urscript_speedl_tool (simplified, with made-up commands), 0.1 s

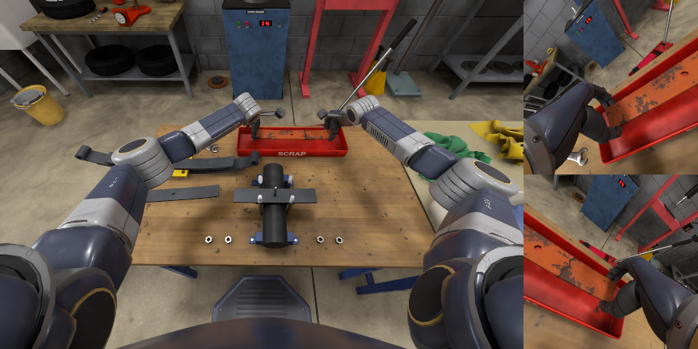R 273 571 583, 0 100 2, 1 -2 100, 43, tips 15 17 124, 24 75 125, 6 75 125, -10 42 56, -22 42 51. L -29 570 587, 0 100 1, -1 1 -100, 43, tips 15 -17 124, 23 -74 125, 7 -75 125, -10 -42 56, -22 -41 51. Base. Head 0 56. Camera 644, 0 83 55, 100 0 0

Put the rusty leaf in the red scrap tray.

right: speedl(in_tool([0.001, -0.013, 0.047, 0.00, 0.00, 0.00]), a=5)
right: rq_move(181)
right: set_thumb([0.000, 0.000, 0.000])
right: set_index([0.000, 0.000, 0.000])
right: set_middle([0.000, 0.000, 0.000])
right: set_ring([0.000, 0.000, 0.000])
right: set_little([0.000, 0.000, 0.000])
left: speedl(in_tool([-0.006, 0.016, 0.054, 0.00, 0.00, 0.00]), a=5)
left: rq_move(181)
left: set_thumb([0.000, 0.000, 0.000])
left: set_index([0.000, 0.000, 0.000])
left: set_middle([0.000, 0.000, 0.000])
left: set_ring([0.000, 0.000, 0.000])
left: set_little([0.000, 0.000, 0.000])
set_base([0.000, 0.000, 0.00])
set_head([0.00, 0.00])
